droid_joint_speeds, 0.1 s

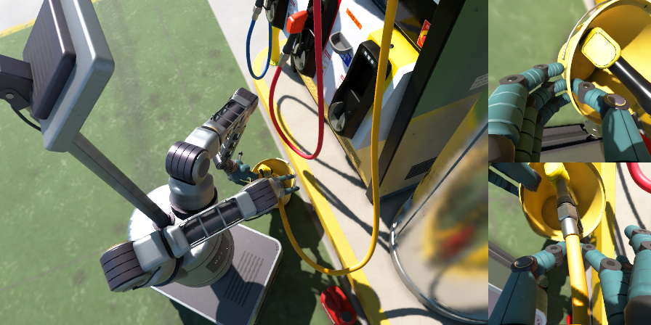R joints -50 109 13 84 31 -15 -27, 167 496 383, -7 38 -92, 73 65 21, 0, tips 0 -11 230, 37 124 232, 0 11 235, -37 124 232. L joints 91 90 -18 96 139 53 -38, -35 564 248, 28 23 -93, 93 16 32, 1, tips 0 14 231, 37 -23 234, 0 -15 234, -37 -7 232. Torso joints 26. Camera 612 -153 2184, -33 36 -87, 89 43 -16

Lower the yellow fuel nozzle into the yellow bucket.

[0.01, -0.03, -0.06, -0.02, -0.27, 0.02, 0.04, 1.00, 0.000, 0.000, 0.000, 0.000, 0.000, 0.000, 0.000, 0.000, 0.000, 0.000, 0.000, 0.000, -0.01, 0.00, 0.00, 0.04, 0.02, 0.02, -0.02, 1.00, 0.000, 0.000, 0.000, 0.000, 0.000, 0.000, 0.000, 0.000, 0.000, 0.000, 0.000, 0.000, -0.008]
